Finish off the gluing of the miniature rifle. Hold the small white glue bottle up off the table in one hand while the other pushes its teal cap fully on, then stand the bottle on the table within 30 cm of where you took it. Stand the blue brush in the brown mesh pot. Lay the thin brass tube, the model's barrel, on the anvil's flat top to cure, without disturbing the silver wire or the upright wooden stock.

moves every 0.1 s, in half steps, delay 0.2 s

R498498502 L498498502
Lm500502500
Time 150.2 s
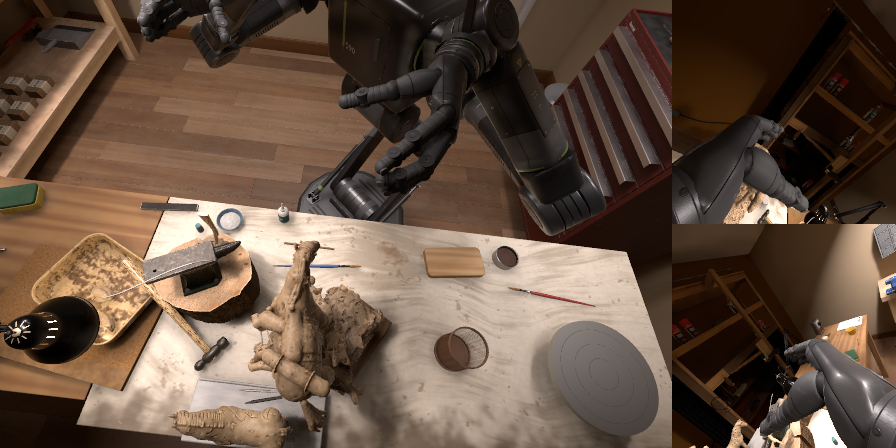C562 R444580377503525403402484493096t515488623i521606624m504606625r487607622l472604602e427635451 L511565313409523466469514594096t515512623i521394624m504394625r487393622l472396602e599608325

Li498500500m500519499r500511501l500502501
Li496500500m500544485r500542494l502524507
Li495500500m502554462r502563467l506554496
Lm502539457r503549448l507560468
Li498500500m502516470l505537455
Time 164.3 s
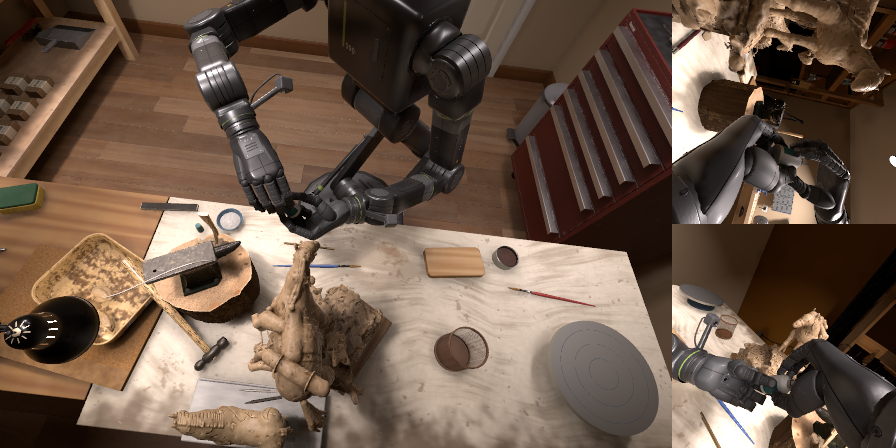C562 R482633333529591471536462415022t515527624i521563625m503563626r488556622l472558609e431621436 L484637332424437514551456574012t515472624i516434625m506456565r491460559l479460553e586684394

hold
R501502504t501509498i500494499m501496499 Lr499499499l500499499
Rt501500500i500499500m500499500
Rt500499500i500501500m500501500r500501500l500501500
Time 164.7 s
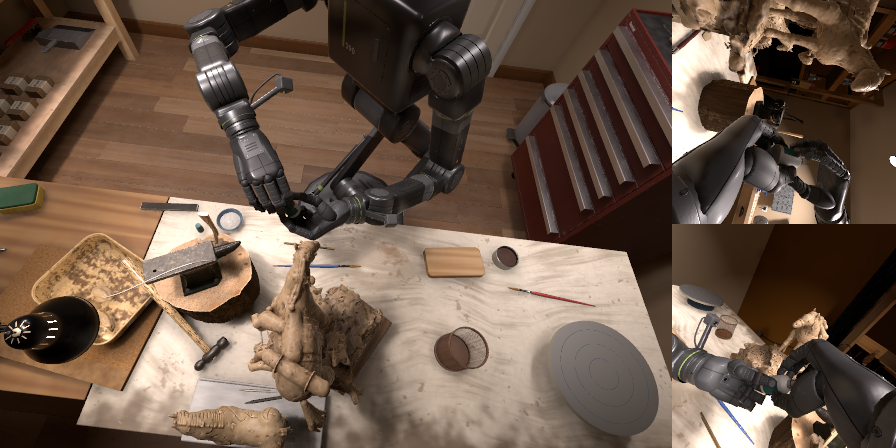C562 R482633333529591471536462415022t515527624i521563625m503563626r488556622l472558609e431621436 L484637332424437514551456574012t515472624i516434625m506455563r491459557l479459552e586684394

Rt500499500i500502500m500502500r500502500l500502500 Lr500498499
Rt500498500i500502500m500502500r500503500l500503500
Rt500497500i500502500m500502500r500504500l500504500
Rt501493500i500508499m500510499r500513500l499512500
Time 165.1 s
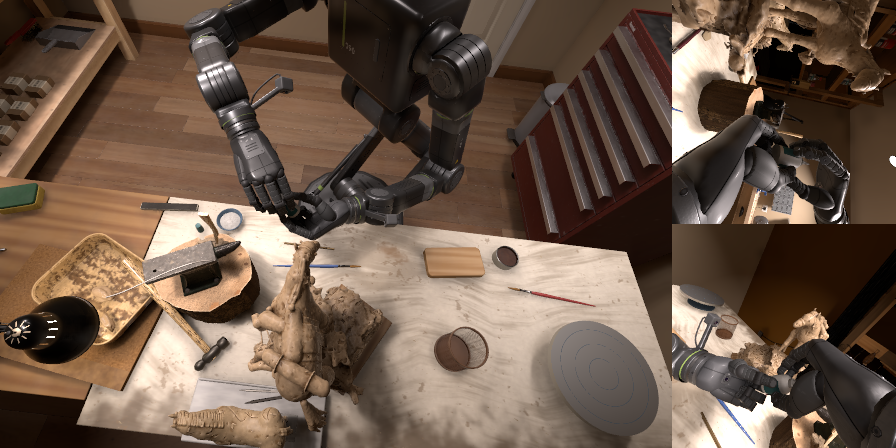C562 R482633333529591472536462415026t514525624i521566626m504566626r488557622l472559609e431621436 L483637332424437514551456574012t514472624i516434625m506455563r490457556l478458551e586684394

Rt501492500i500511499m500511499r500518500l500516501
Ri500509500l500513500
Rt500497500r500508500l501509499
Ri500501500
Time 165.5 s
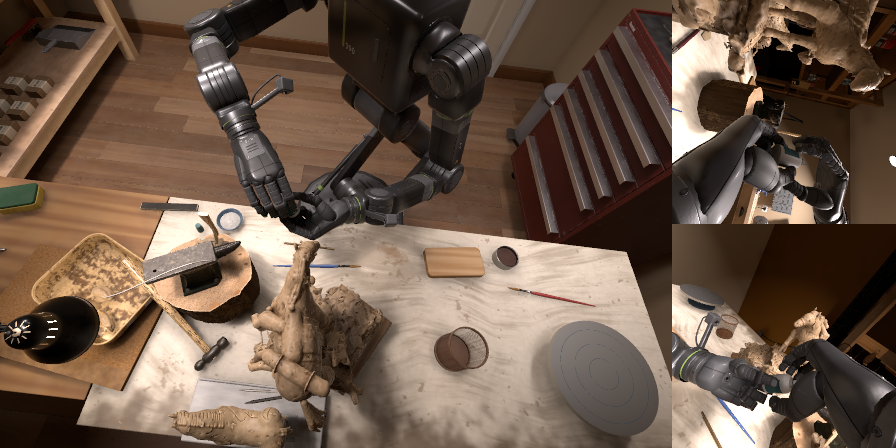C562 R482634333529591472536462415043t515518624i521575625m504576625r488573622l471574610e431621436 L483637332424437514551456574012t514472624i516434625m506455563r490457556l478458551e586684394

hold
hold
Rt500501500
R496494503 Lt503484496i501516495
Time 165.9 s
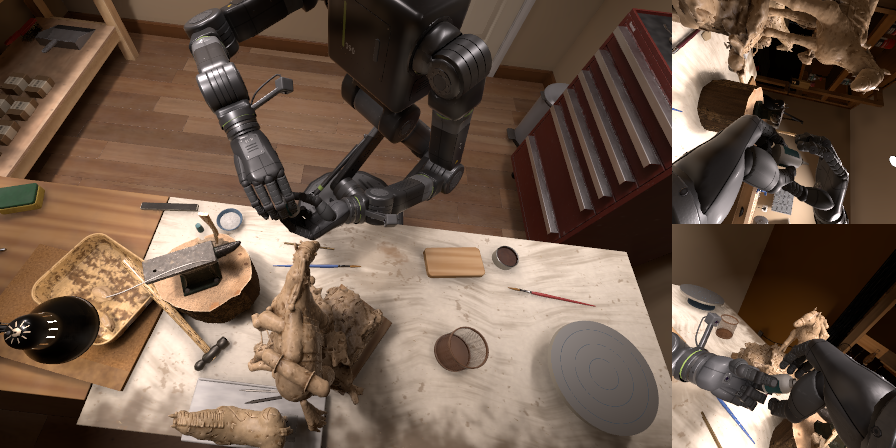C562 R482634333529591472536462415047t515516624i521577625m503577625r488577622l472580609e431621436 L483637332424437514551456574012t514472624i516434625m506455563r490457556l478458551e586684394

R492488503
R485476506
R473462510
R457450512
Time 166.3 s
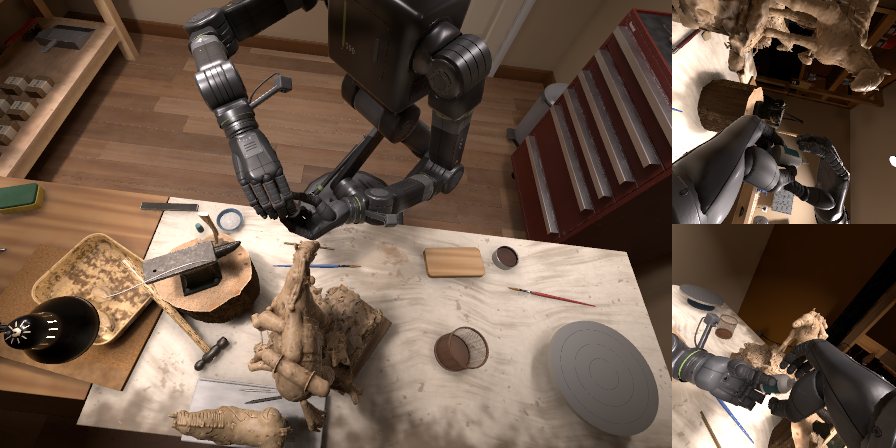C562 R481632333529591472536462415046t515516624i521577625m503577625r488577622l472580609e431621436 L483637332424437514551456574012t516472624i515434625m506455563r490457556l478458551e586684394

R444442516
R442446516
R453456513
R469472508
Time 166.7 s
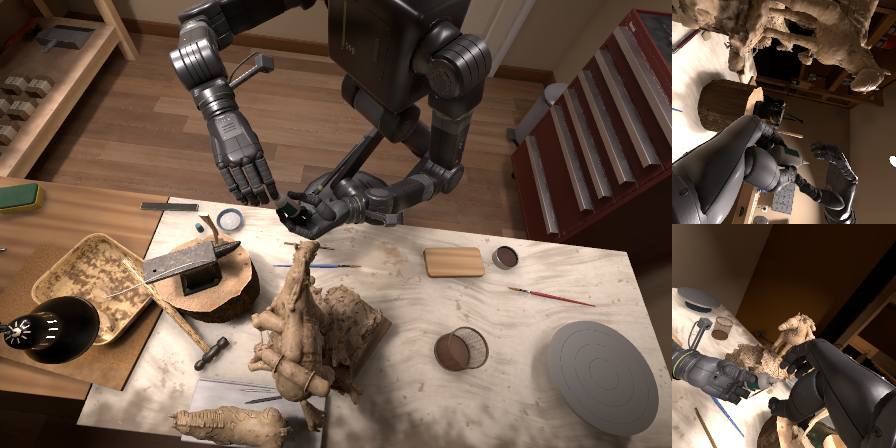C562 R473623335529591472536462415046t515517624i521577625m503577625r488577622l472580609e429617438 L483637332424437514551456574012t516472624i515434625m506455563r490457556l478458551e586684394

R487486506
hold
hold
R500498502
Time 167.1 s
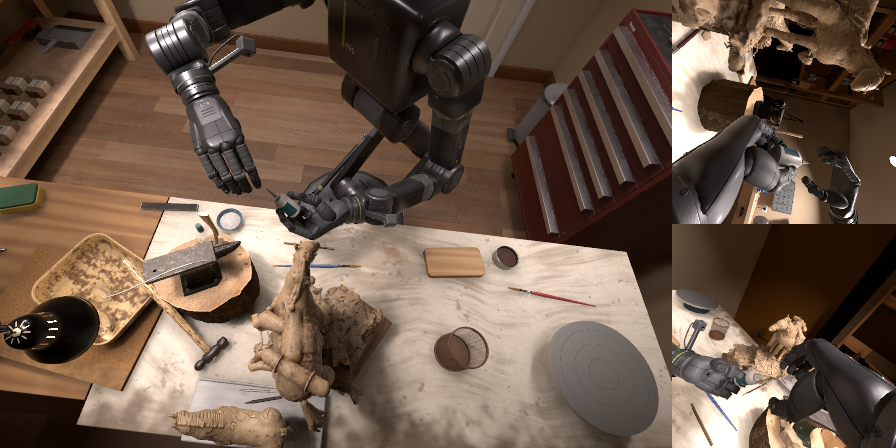C562 R468619336529591472536462415046t515517624i521577625m503577625r488577622l472580609e428614439 L483637332424437514551456574012t516472624i515434625m506455563r490457556l478458551e586684394

Lt501483495
Rt500499500i500501501m501499500
Rt500493501i499508502m501491497r500495498l500499500
Rt500483501i497518501m501474480r500480487l503484498
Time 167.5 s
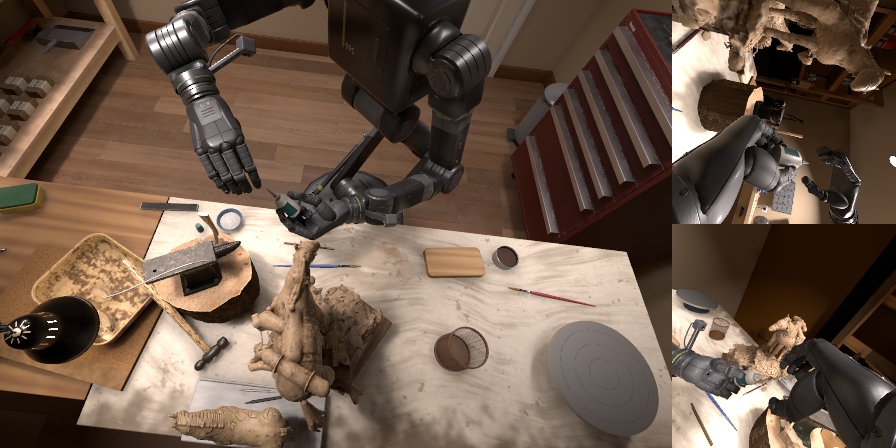C562 R468619336529591472536462415046t515517624i521578625m504577625r488577622l472580609e428614439 L483637332424437514551456574012t516472624i515434625m506455563r490457556l478458551e586684394

Rt500476499i495523498m501469460r502464465l506464482
Rt500479498i495518497m502480461r503471452l506463464
Rm501494473r502486464l504480460
Ri499503499l501495472 Lt500484495i503516495
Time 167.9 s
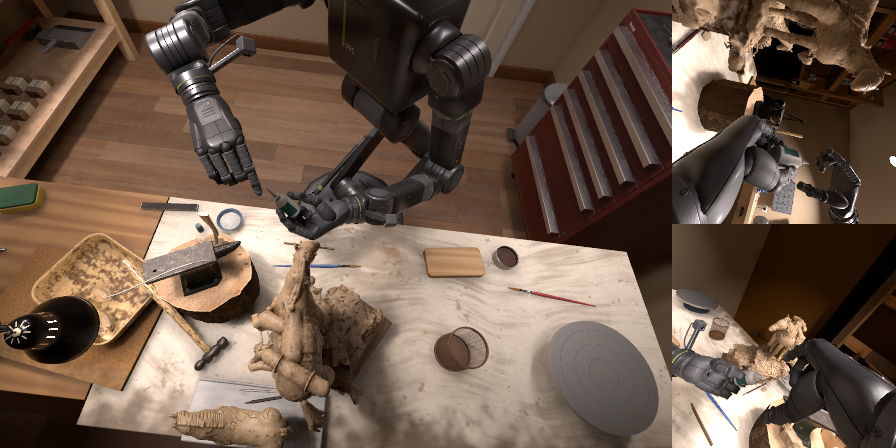C562 R468619336529591472536462415062t515496625i517600625m505546594r489546596l476550598e428614439 L483637332424437514551456574012t515472624i515434625m506455563r490457556l478458551e586684394

Rm500499494l500500487
Rr500500498
R495500505500500502500t500510501i500495501r500501496l500500497
R489504506501500504500t500515501i500489501r500501497
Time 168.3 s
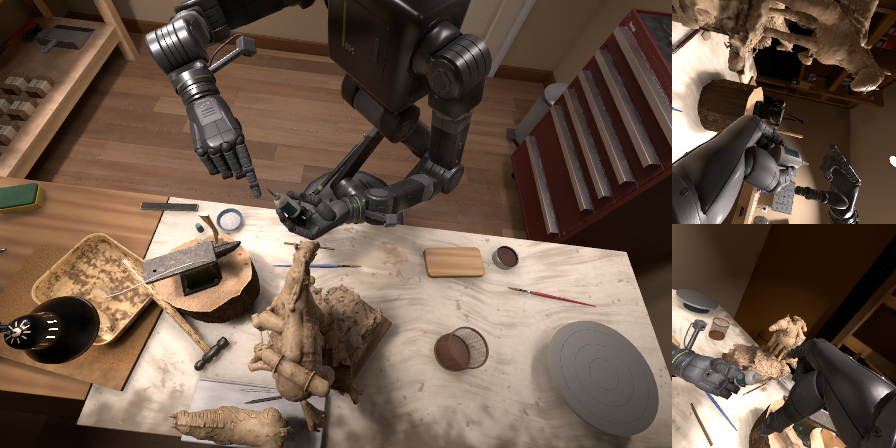C562 R468619336529591472536462415071t515488623i515605624m506544575r490539570l479539562e428614439 L483637332424437514551456574012t514472624i516434625m506455563r490457556l478458551e586684394

R477514509501502508500t500515501i500488501e492494511
R465522513503502510500t500512500i500491499
R450532519504504514500t500513500i500490500
R437542525505504518500t500514500i500488500
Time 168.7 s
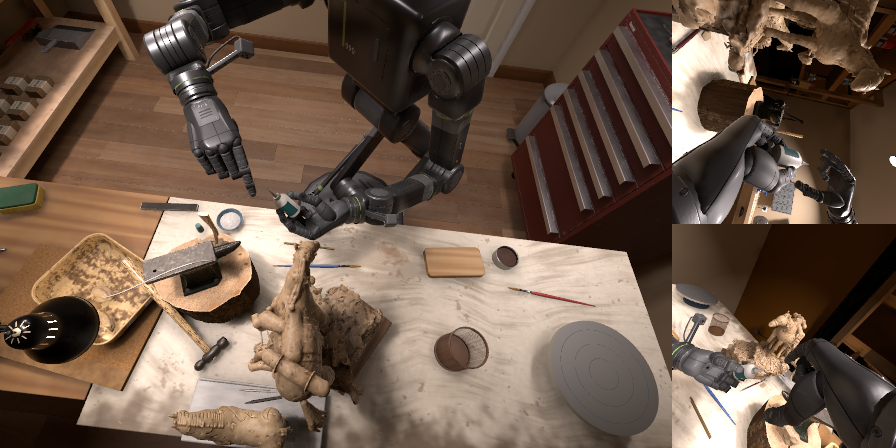C562 R465621337525593472537464414049t515504624i515592626m506543574r490540566l479539560e427614440 L483637332424437514551456574012t514472624i516434625m506455563r490457556l478458551e586684394

R423554529505504523500t500512500i500488500
R413558530508504527500t500503500i500489500
R409566529508506529500t500501500i500495500
R413572526508506529500t500501500i500496500
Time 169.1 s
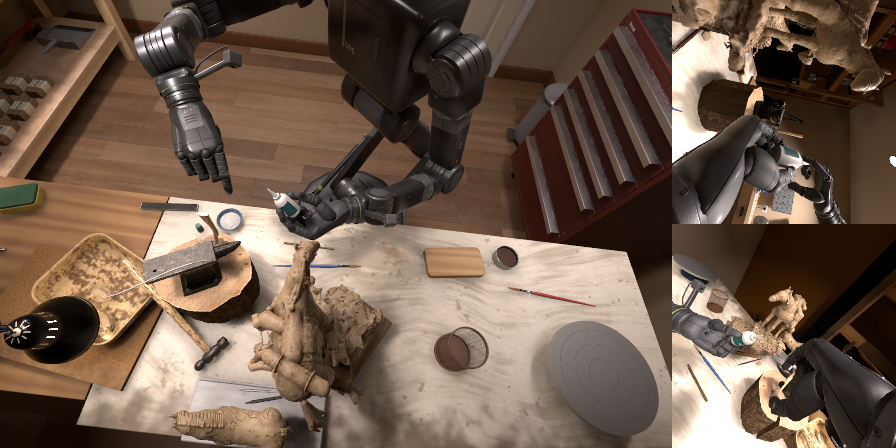C562 R451630341513596475539472412027t515519624i515578625m506543574r490540566l479539560e424615446 L483637332424437514551456574012t514472624i516434625m506455563r490457556l478458551e586684394

R422580521508506529500t500503500e491512521
R429588514510504529500t500503499i500494499r500500499e496512515
R440594506508504527500t500501500i500499500r500500499e501516506
R450600501508504527500t500505499i500495499 Lt503483495
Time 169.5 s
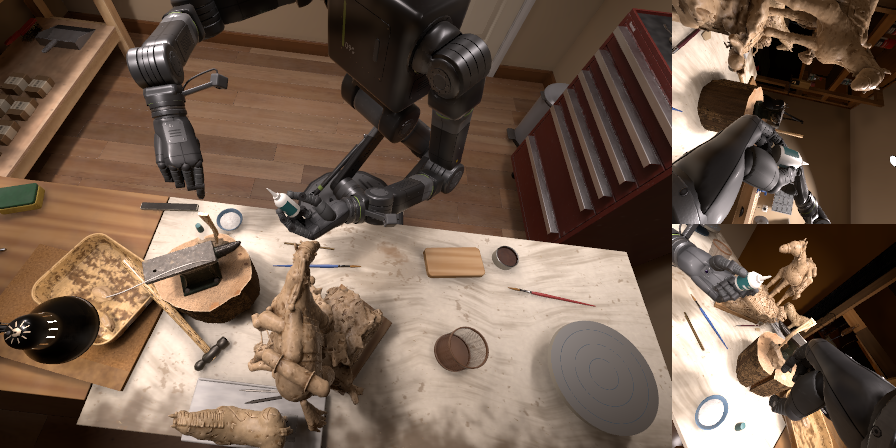C562 R434645346493598480540485410023t515520624i515573625m506543574r490540566l479539560e421617451 L483637333424437514551456574012t514472624i516434625m506455563r490457556l478458551e586684394

R463602497505506523500t500500501i500501500r500500501
R475596493505504520500t500499500
R483582494504502516500
R489566495504502512500
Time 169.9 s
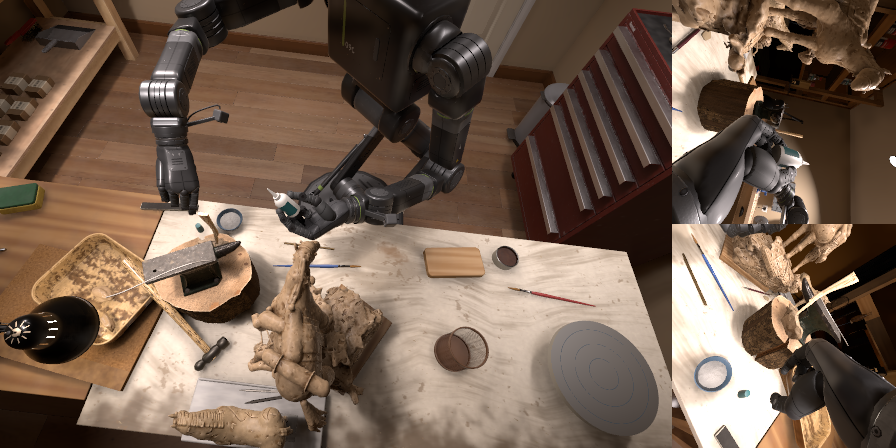C562 R424664346476596486539496408019t515523624i515571625m506543574r490540566l479539559e422622452 L483637332424437514551456574012t515472624i516434625m506455563r490457556l478458551e586684394

R494548499
R496532501
R498516502498500502500
hold
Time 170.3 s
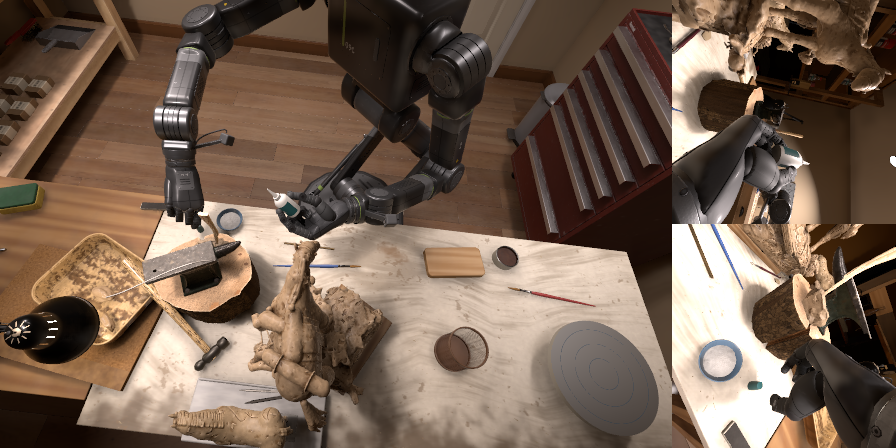C562 R422677345470595488538500407021t515521624i515572625m506543574r490540567l479539559e425627450 L483637332424437514551456574012t515472624i516434625m506455563r490457556l478458551e586684394

hold
hold
hold
hold
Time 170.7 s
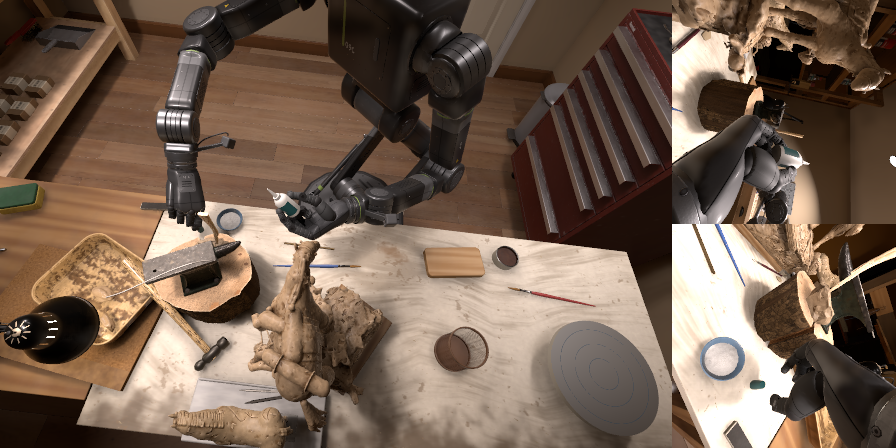C562 R422678345469594488538500407021t515521624i515572625m506543574r490540567l479539559e425628450 L483637332424437514551456574012t515472624i516434625m506455563r490457556l478458551e586684394

R502498502
hold
hold
hold
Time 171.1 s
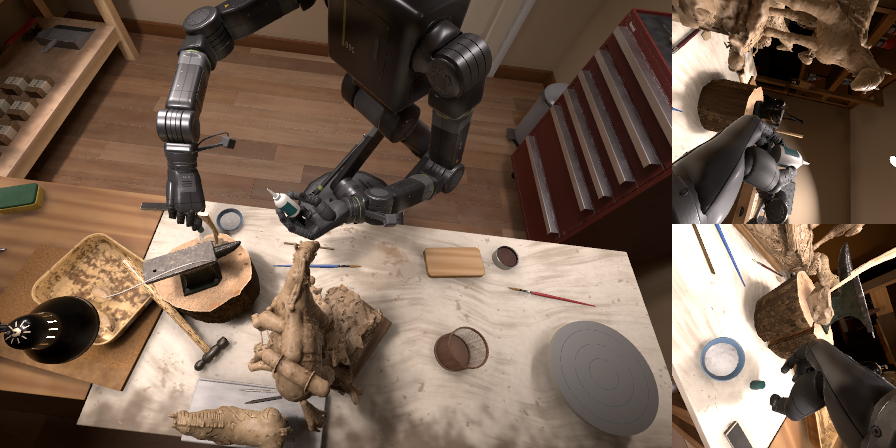C562 R422678345469594488538500407021t515521624i515572625m506543574r490540567l479539559e425628450 L483637332424437514551456574012t515472624i516434625m506455563r490457556l478458551e586684394

R500508502
R500518502t501505500i500496500r500500499
R499534504t500502500i499499500
R499540504t500503500i500498500
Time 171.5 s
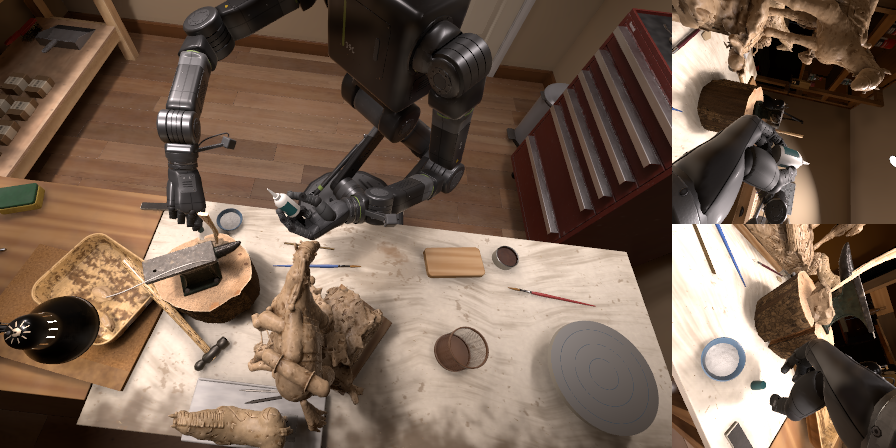C562 R422679345469594488538500407021t515521624i515572625m506543574r490540567l479539559e425629450 L483637332424437514551456574012t515472624i516434625m506455563r490457556l478458551e586684394

R499544504500500498500t501508498i501492498m500500498r500501498l500501499
R500540502t500501500i500499500m500501500r500501500l501500500e506514497
R498530502t500506499i500494499m500500499r500500499l500500499
R500516502t499496501i499503501m500500502r500500501l500500501
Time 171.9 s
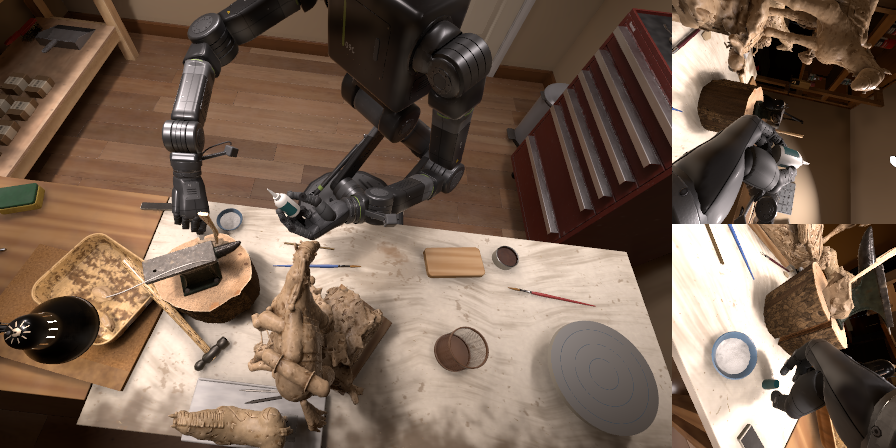C562 R422688346470595488538500407012t516528623i516566624m506543573r490541565l479539559e427632450 L483637332424437514551456574012t515472624i516434625m506455563r490457556l478458551e586684394

R500506502m500500501
Rr500500501
hold
hold
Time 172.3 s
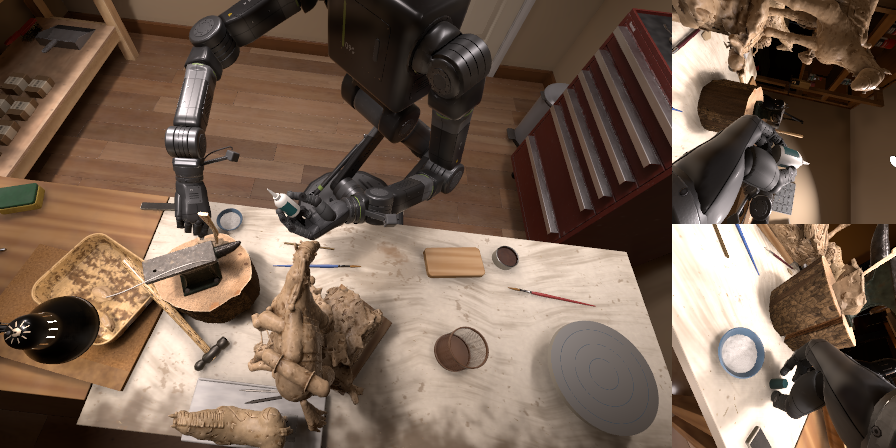C562 R422691346470595488538500407015t515525624i515568625m506543574r490541566l479539560e427634450 L483637332424437514551456574012t515472624i516434625m506455563r490457556l478458551e586684394

Rt500505500i500496500
hold
Ri500496500
Rt500504500i500495500
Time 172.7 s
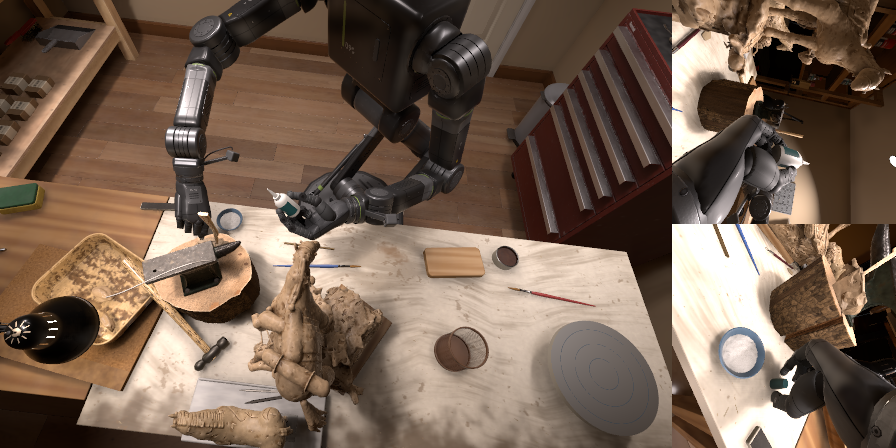C562 R422691346470595488538500407013t515527624i515567625m506544574r490540566l479539560e427634450 L483637332424437514551456574012t515472624i516434625m506455563r490457556l478458551e586684394

hold
Rt500503500i500495500
Rt500504500i500495500
Ri500495500
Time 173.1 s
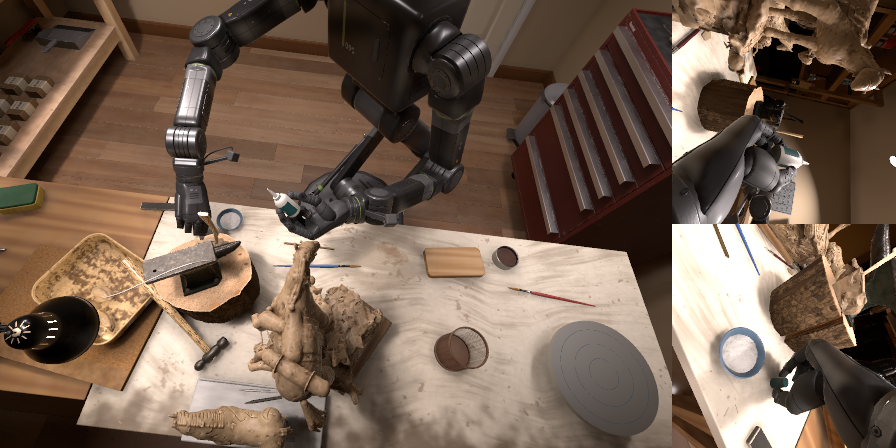C562 R422691346470595488538500407006t515532624i515562625m506544574r490540566l479539560e427634450 L483637332424437514551456574012t515472624i516434625m506455563r490457556l478458551e586684394

Rt501503499i501497499
Rt501507498i501493497m500500498r500500498l500500498
Rt502511496i502489495m500500497r500500497l501500497
Ri501490496m500500497
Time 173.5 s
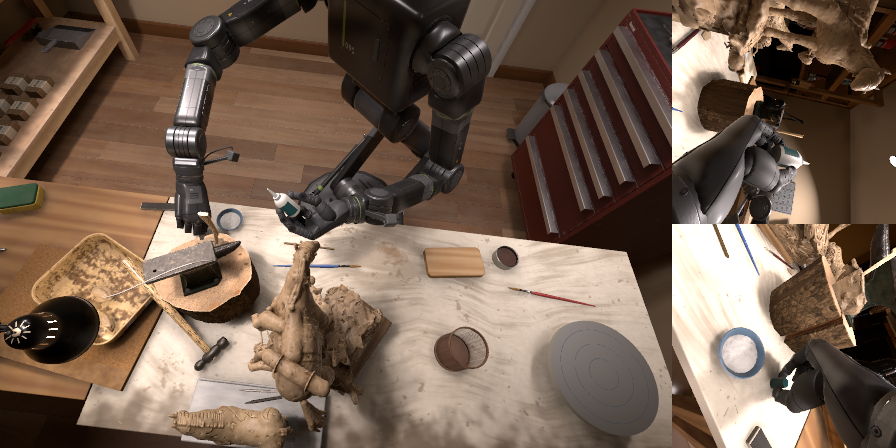C562 R422691346470595488538500407004t515532624i516560626m506544574r490540566l479539560e427634450 L483637332424437514551456574012t515472624i516434625m506455563r490457556l478458551e586684394

Rt501512497i502490497m500500497r500500497l501501497
Rm500500497r500500497 Lt501483495
Rt501511497m500500497r500500497l500500498
Rm500500497r500500497l500500498
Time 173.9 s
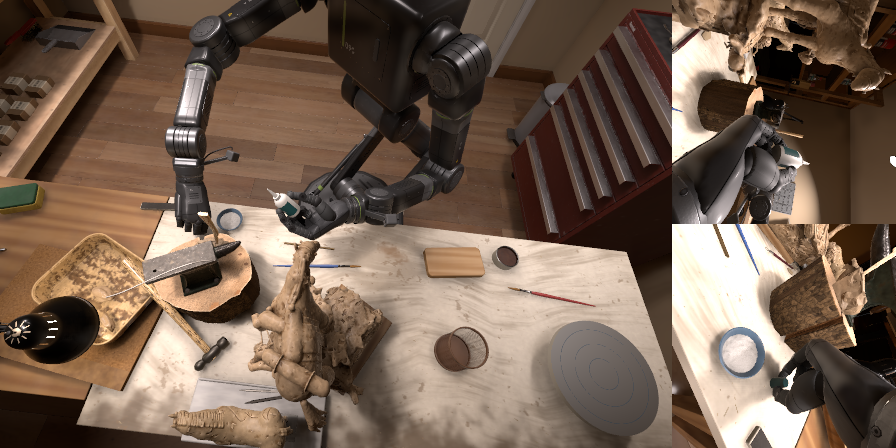C562 R422691346470595488538500407003t515533624i516559625m506544570r490540562l479540556e427634450 L483637332424437514551456574012t515472624i516434625m506455563r490457556l478458551e586684394

hold
R500496502m500500497r500501497l500501498
R500490502
R500478502i501489496m500500497l500501498
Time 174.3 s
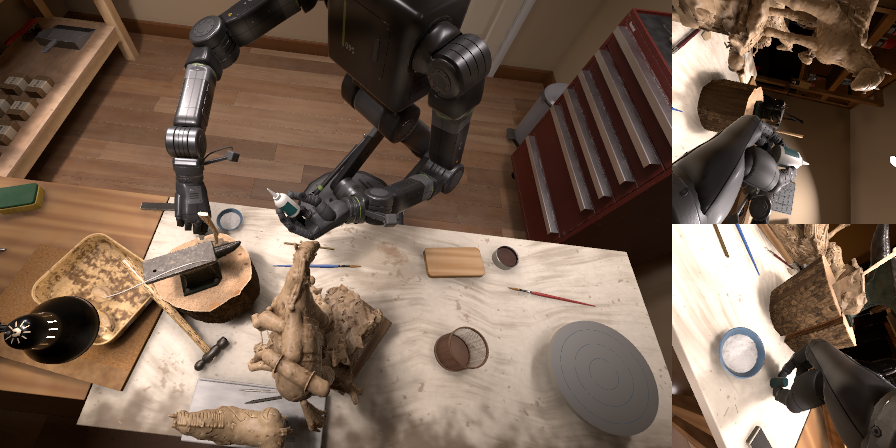C562 R422691346470595488538500407003t515534624i516559625m506544567r491540559l479540553e427634450 L483637332424437514551456574012t515472624i516434625m506455563r490457556l478458551e586684394

R504458501500498498500r499501499
R512440502499498496500
R525420503499498490500m500501499r499501499
R537408503498498484500
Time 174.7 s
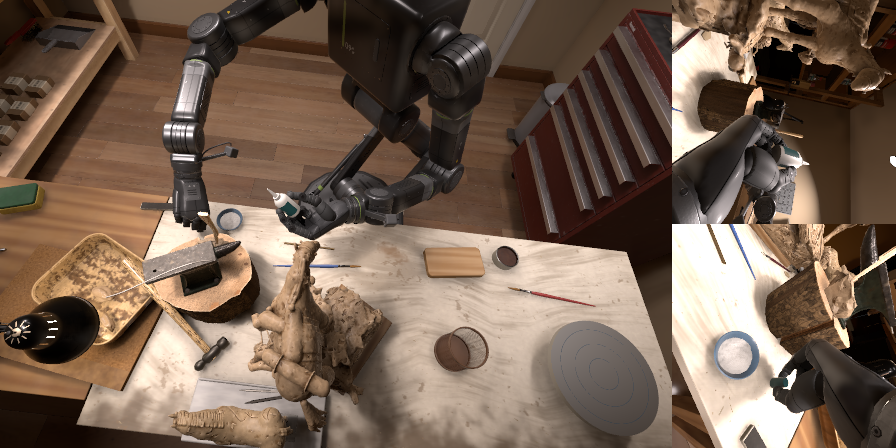C562 R422686346471595487538499408003t515533624i516559625m506544564r490542557l478541551e426632450 L483637332424437514551456574012t515472624i516434625m506455563r490457556l478458551e586684394

R549396503495498478500
R557394504495498477500e487464506
R563394503494498475500e490466499
R567394501496498472500e493466495
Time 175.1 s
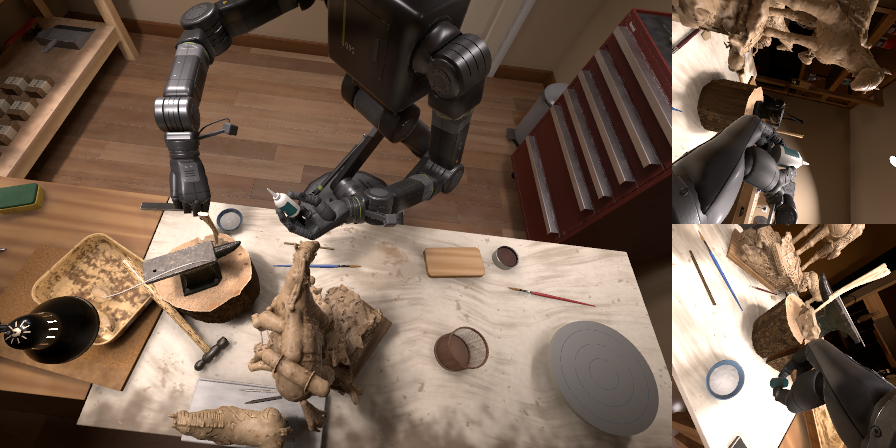C562 R430668346482597485539493408004t515533624i516559625m506545563r490542556l478541551e424627451 L483637332424437514551456574012t515472624i516434625m506455563r490457556l478458551e586684394

R566394497496496470500e498470488
R565392489494496473500
R564396481494496473500
R563398475494498473500
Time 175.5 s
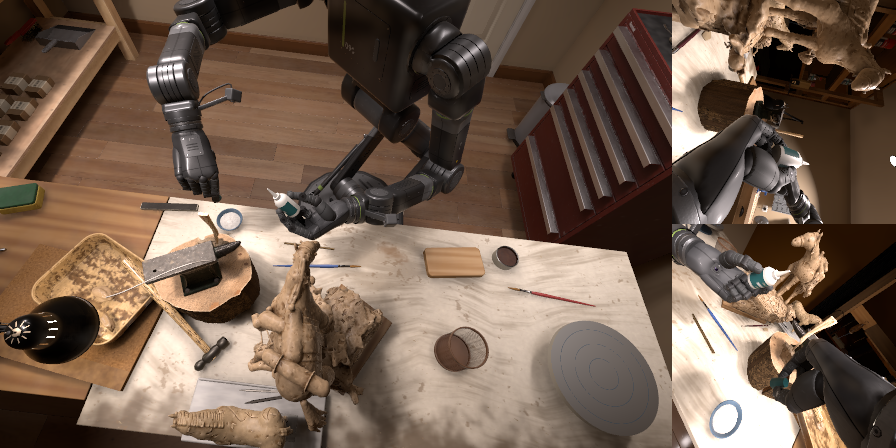C562 R443648345500598482539483409004t515533624i516559625m506545563r490542556l478541551e422620451 L483637333424437514551456574012t515472624i516434625m506455563r490457556l478458551e586684394

R561398471494498473500
R558402470496498472500
R559418471496498474500
R555436474495498478500
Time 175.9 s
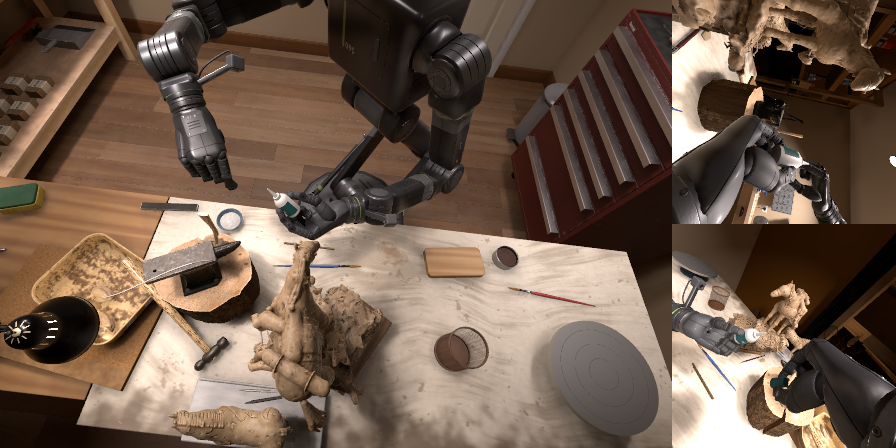C562 R456628340518596478536473411004t515533624i516559625m506545563r490542556l478541551e425615445 L483637332424437514551456574012t515472624i516434625m506455563r490457556l478458551e586684394

R546462481496498484500e515488476
R537478487497498490500
R523496495
R516504500500500498500
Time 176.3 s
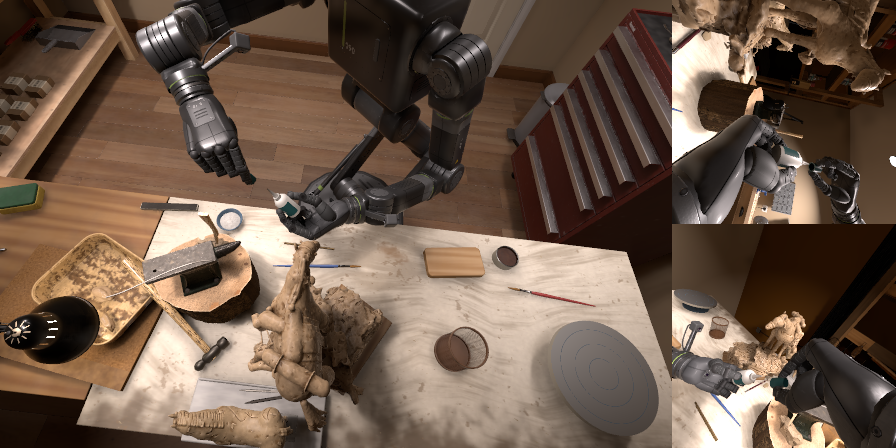C562 R467617335531592477533467412004t515533624i516559625m506545563r490542556l478541551e429611437 L483637332424437514551456574012t515472624i516434625m506455563r490457556l478458551e586684394

R506506501
hold
hold
hold
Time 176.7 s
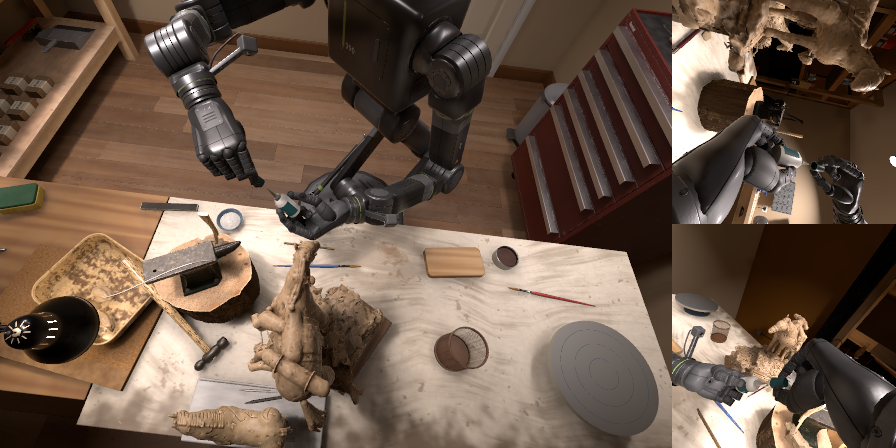C562 R470618334532592477533466412004t515533624i516559625m506545563r490542556l478541551e430611436 L483637332424437514551456574012t515472624i516434625m506455563r490457556l478458551e586684394

hold
hold
R499498504
hold
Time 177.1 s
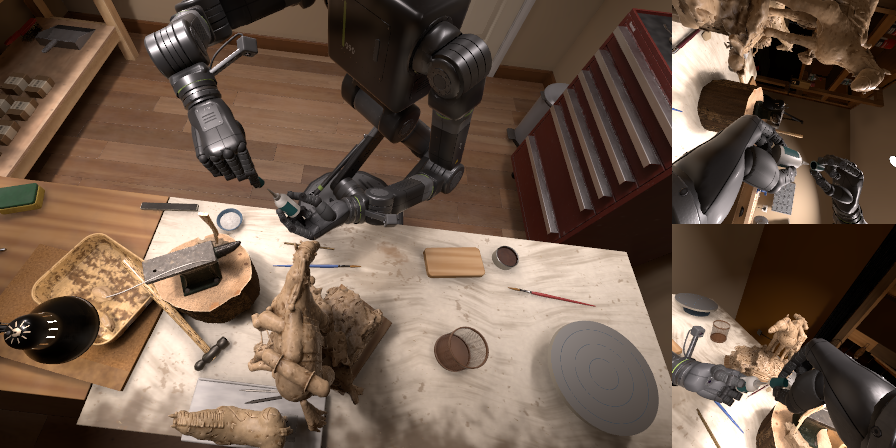C562 R470618334532592477533466412004t515533624i516559625m506545563r490542556l478541551e430611436 L483637332424437514551456574012t515472624i516434625m506455563r490457556l478458551e586684394

hold
hold
R500500502
R502502502498500498500
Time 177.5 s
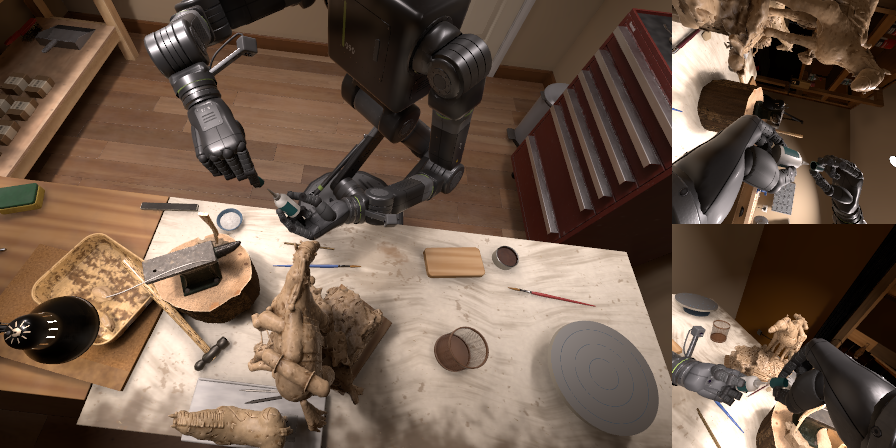C562 R470618334532592477533466412004t515533624i516559625m506545563r490542556l478541551e430612436 L483637332424437514551456574012t515472624i516434625m506455563r490457556l478458551e586684394

R506506501498498498500
R508510503500498498500t502511496i501490497r500501500
R512514502
R514518502500498498500
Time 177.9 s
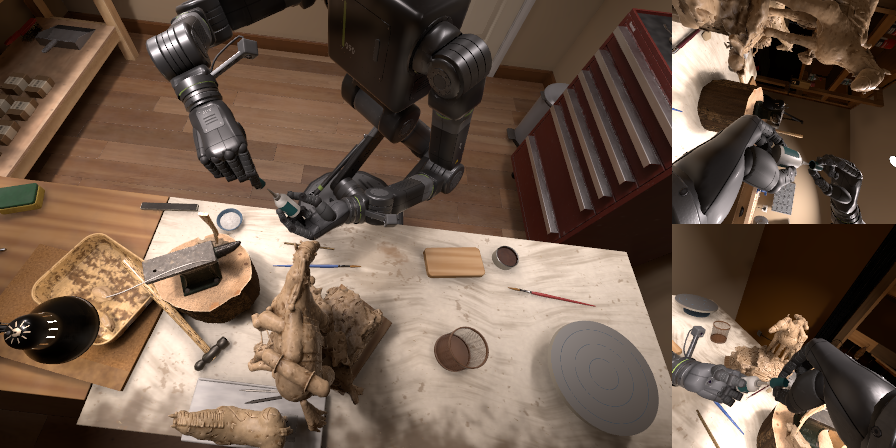C562 R470619334533591476533465412004t515533624i516559625m506545563r490542556l478541551e430613437 L483637332424437514551456574012t515472624i516434625m506455563r490457556l478458551e586684394

R514518500
R514518500
R512516500
R512514500
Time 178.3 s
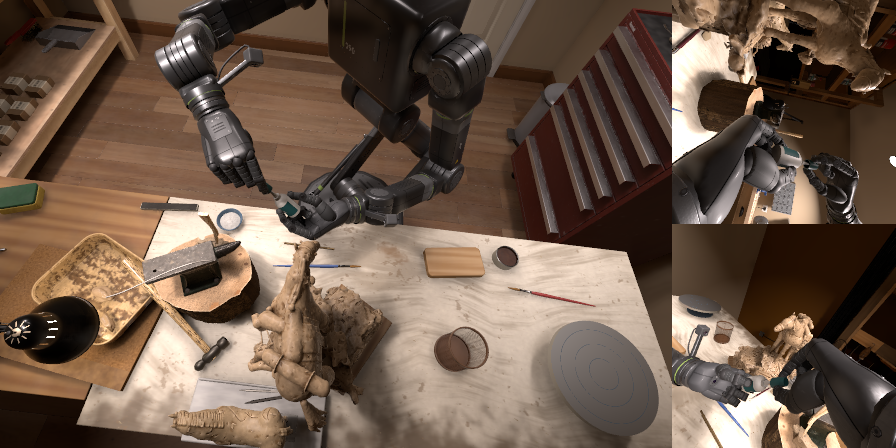C562 R473623334534591476534465413003t515534624i516560625m506545563r490543556l478541551e430615436 L483637332424437514551456574012t515472624i516434625m506455563r490457556l478458551e586684394

R508510501
Lt503483495
R502500502
R500498502
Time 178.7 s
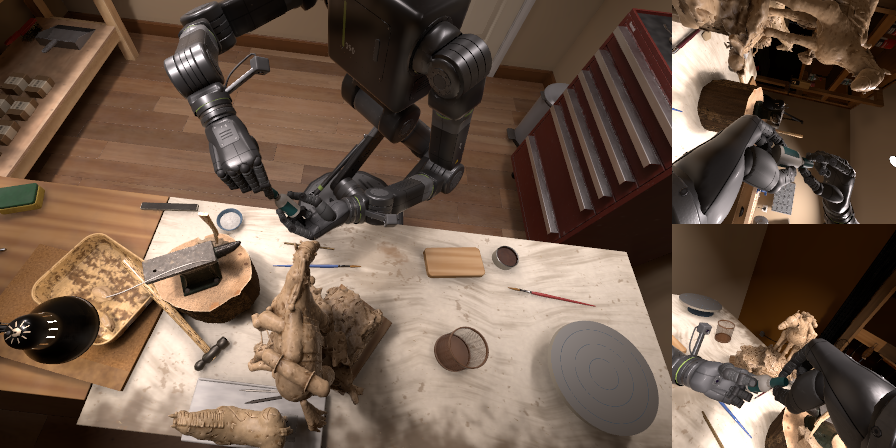C562 R475626333534591477534465413003t515534624i516560625m506545563r490543556l478541551e431617436 L483637332424437514551456574012t515472624i516434625m506455563r490457556l478458551e586684394

hold
hold
Rt501505499i501494499
Rt499500500i500499500
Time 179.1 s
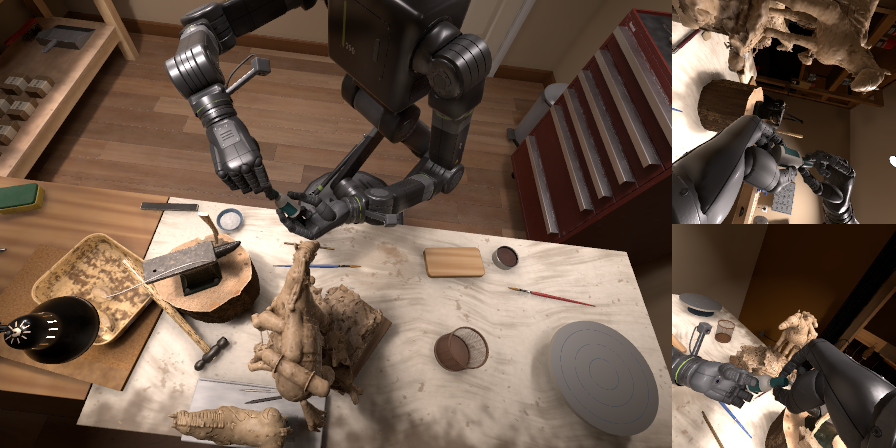C562 R475626333534591476534465413003t516534624i516560625m506545563r490543556l478541551e431617436 L483637332424437514551456574012t516472624i516434625m506455563r490457556l478458551e586684394

Rt500499500i500501500
Rt500499500i500502500
Rt501498500
Rt500497500i499503500
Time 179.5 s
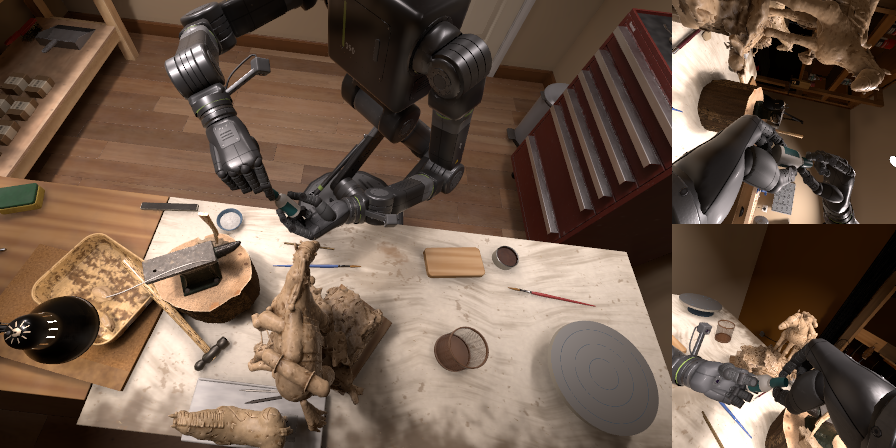C562 R475626333534591476534465413006t515532624i515561626m506545563r490543556l478541551e431617436 L483637332424437514551456574012t516472624i516434625m506455563r490457556l478458551e586684394

Rt500491500i500509499m500498503r500499502l500499501
Rt500486500i500514499m500499504r500498506l500498505 Lt501483495
R501498504502500498500m500499507r500499505
R501500508503498493500t500493500m500500506
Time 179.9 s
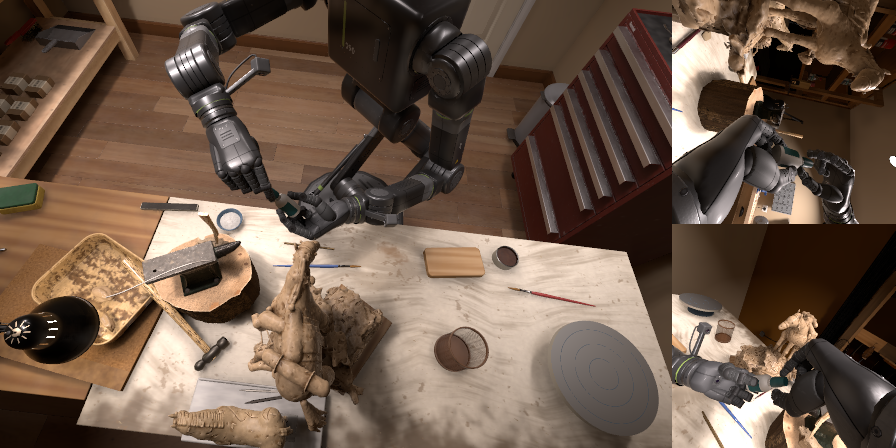C562 R475626333534591476534465413015t515526624i515568625m507544565r490542558l478541552e431617436 L483637332424437514551456574012t516472624i516434625m506455563r490457556l478458551e586684394

R502504512505496489500m500500506r500500502l501500502
R502506516504494487500m500500504r500500502
R502506514505496489500r500500502l501500502
R501504510503496492500r500500502
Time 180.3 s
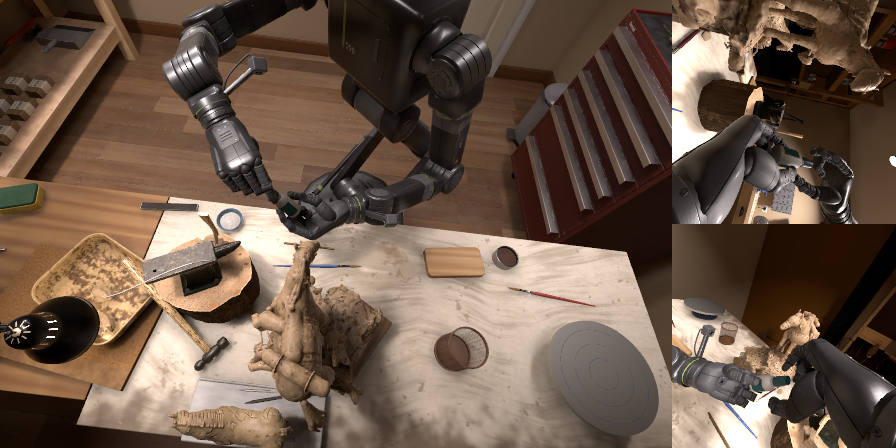C562 R476626335539590479534465413028t515517624i515577625m506543572r490541562l478539557e431618436 L483637332424437514551456574012t515472624i516434625m506455563r490457556l478458551e586684394

Rl500500502
R501500504
R501498504r500499501
hold
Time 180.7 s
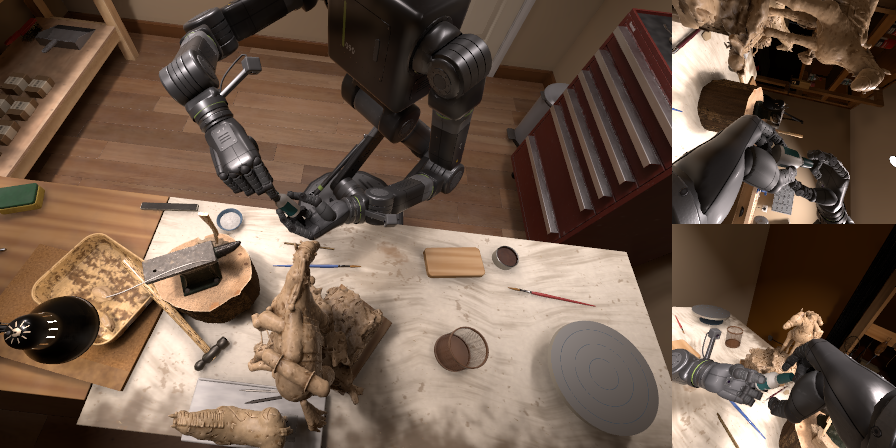C562 R476627336544588482534465413029t515516624i515577625m506543574r490541565l479539559e431621436 L483637332424437514551456574012t515472624i516434625m506455563r490457556l478458551e586684394

Rr500499501
hold
R500500502
R504504501
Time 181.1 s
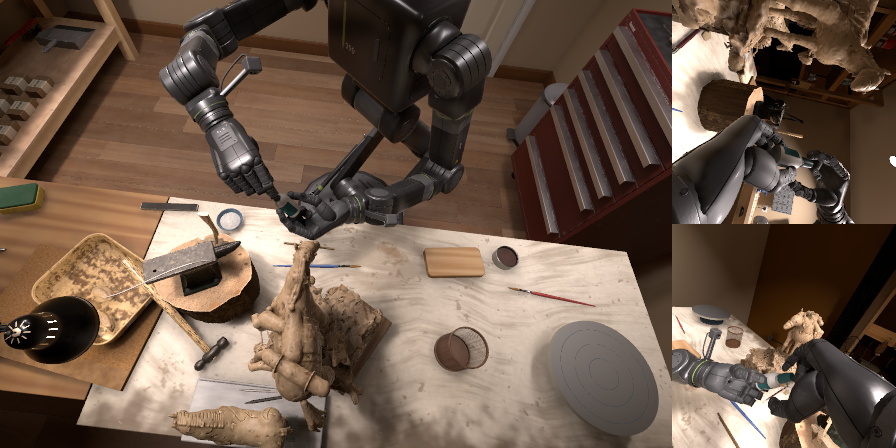C562 R476627336544588482534465413029t515516624i515577625m506543574r490540566l478539559e431621437 L483637332424437514551456574012t515472624i516434625m506455563r490457556l478458551e586684394

R507508503
R510510503500500502500
R512514500
R514516500
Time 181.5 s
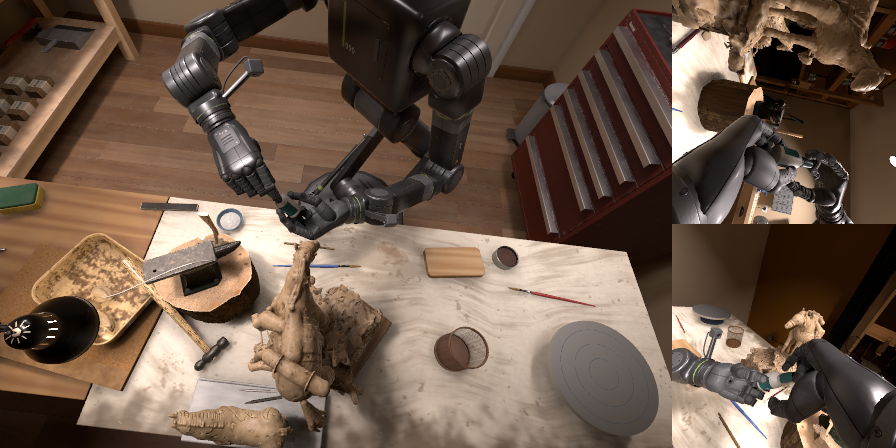C562 R477628336543588482534465413029t515516624i515577625m506543574r490540566l478539559e431621437 L483637332424437514551456574012t515472624i516434625m506455563r490457556l478458551e586684394

R516522500
R518526501m499500502
R520530501 L496490503
R523534503 L494486503498500502500t504485496
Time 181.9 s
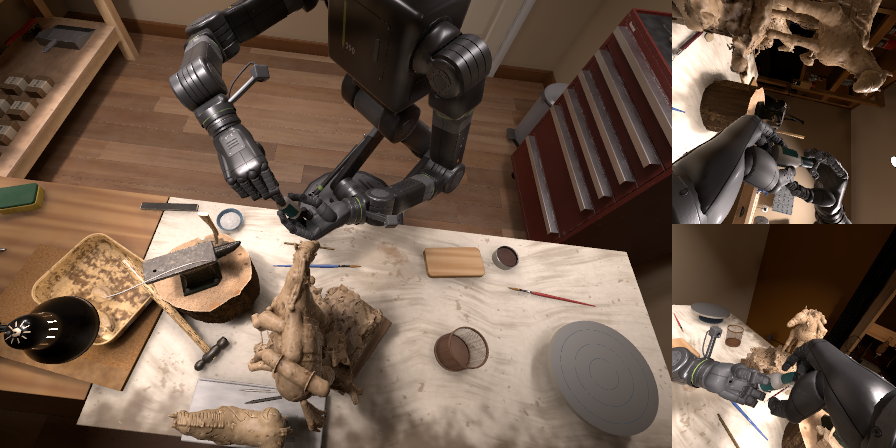C562 R479631335543588481534465413029t515516624i515577625m507543572r490540566l478539559e432622436 L484638332424437514550455574012t513471624i515433625m506455563r490457556l478458551e587684394

R525538503m500501504
R525540503e506512497
R527544502m500501505
R525544503m500500507
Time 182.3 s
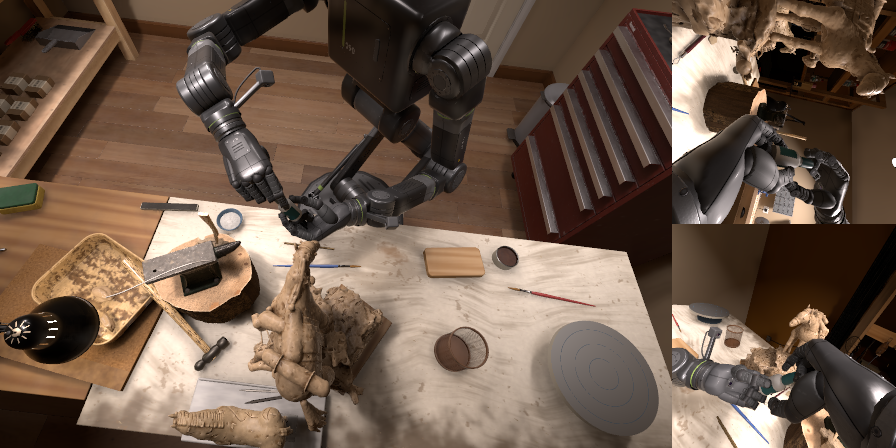C562 R481632335543588479533463413029t515516624i515577625m506544570r490540566l478539559e432624436 L484639332423437513550454574012t512471624i516434625m507455563r490457556l478458551e588684395

R523544505
Rm500499509 L489470508
R521542507
Rm500500510
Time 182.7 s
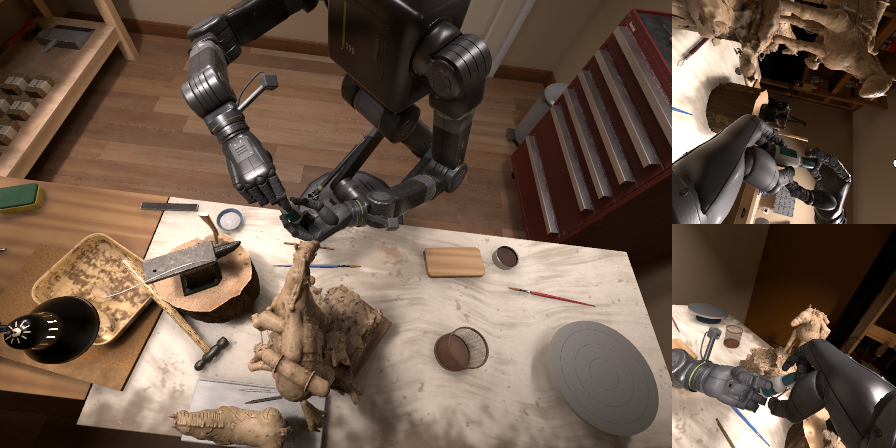C562 R482633334543588478533462413029t515516624i515577625m506544570r490540566l478539559e432624436 L485641332423437513550454574012t512471624i516434625m507454563r490457556l478458551e588684395

hold
R519540505
R517538506
R515534506m500501510
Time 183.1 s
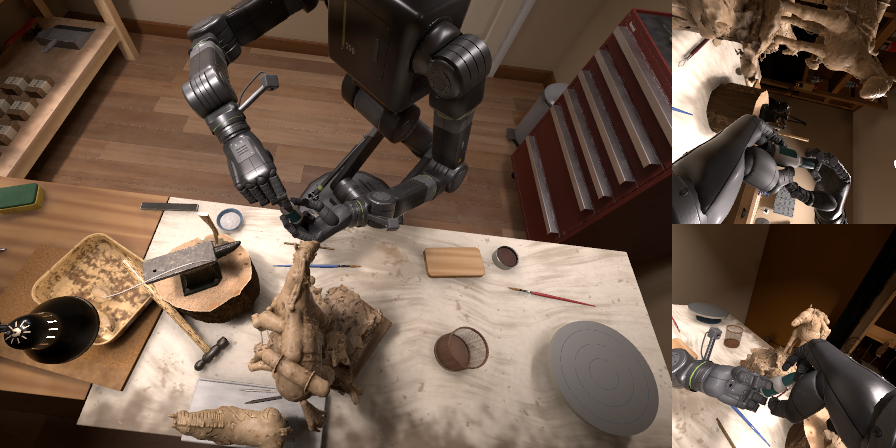C562 R482633334543588478533462413029t515516624i515577625m506543571r490540566l478539559e432624436 L485641331423438513550454573012t512471624i516434625m507454564r490457556l478458551e588684395

R509526507m500501511
R501514508m499501511
R491500509m499501511
R485488508506498501500m499502511
